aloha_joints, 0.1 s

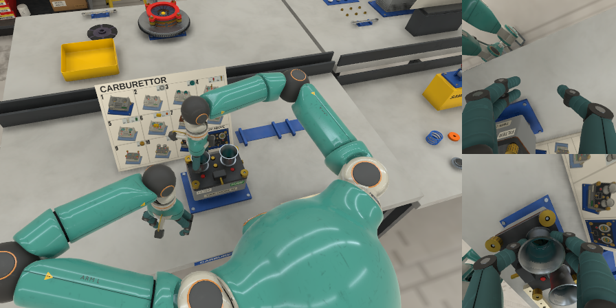R joints 114 41 -71 101 -83 95 -51, 445 -10 133, 1 -4 -100, 72 -69 3, 33, tips 0 -24 144, 12 25 146, -12 27 146. L joints 116 77 -81 141 -77 81 134, 325 169 113, 0 1 -100, 69 72 0, 59, tips 0 38 145, 12 -37 146, -12 -38 146. Torso joints 415. Base. Camera -35 287 932, 45 -40 -80, -60 -80 6
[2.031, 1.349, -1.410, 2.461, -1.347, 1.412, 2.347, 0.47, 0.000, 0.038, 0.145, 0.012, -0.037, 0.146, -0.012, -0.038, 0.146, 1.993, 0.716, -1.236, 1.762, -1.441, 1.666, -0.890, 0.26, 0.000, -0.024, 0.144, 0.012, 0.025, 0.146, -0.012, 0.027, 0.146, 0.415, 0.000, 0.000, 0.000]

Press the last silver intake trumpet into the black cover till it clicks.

[2.032, 1.350, -1.409, 2.456, -1.345, 1.413, 2.342, 0.47, 0.000, 0.039, 0.145, 0.012, -0.038, 0.147, -0.012, -0.038, 0.146, 1.973, 0.709, -1.251, 1.761, -1.459, 1.651, -0.892, 0.14, 0.000, 0.011, 0.126, 0.012, -0.006, 0.133, -0.012, -0.005, 0.134, 0.414, 0.000, 0.000, 0.000]
